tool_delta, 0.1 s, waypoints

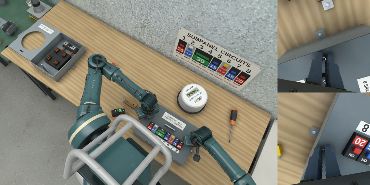R 278 1068 201, 0 100 0, -100 0 -5, 8. L 54 1068 351, -1 100 -1, 92 1 39, 8. Base. Camera 1977, 1 91 42, 100 -1 0

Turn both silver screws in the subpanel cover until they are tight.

R500499500500500574492 L500499499500501574492 B500500500
